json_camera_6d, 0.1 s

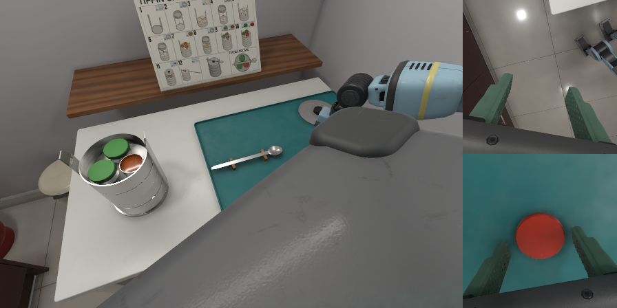R 313 -35 683, 0 60 80, -83 -45 33, 72. L -431 211 156, 0 59 81, 99 12 -9, 62. Base. Head -39 54. Camera 568, 0 -59 -81
{"right": {"position": [0.313, -0.035, 0.683], "rotation": [-0.554, 0.668, -0.497, -0.833, -0.446, 0.328], "gripper": 0.072}, "left": {"position": [-0.431, 0.211, 0.156], "rotation": [0.151, -0.798, 0.584, 0.989, 0.121, -0.091], "gripper": 0.062}, "base": [0.000, 0.000, 0.000], "head": [-0.680, 0.943]}

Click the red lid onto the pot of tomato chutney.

{"right": {"position": [0.313, -0.026, 0.695], "rotation": [-0.554, 0.669, -0.496, -0.833, -0.447, 0.326], "gripper": 0.072}, "left": {"position": [-0.431, 0.211, 0.156], "rotation": [0.151, -0.798, 0.584, 0.989, 0.121, -0.091], "gripper": 0.062}, "base": [0.000, 0.000, 0.000], "head": [-0.679, 0.943]}
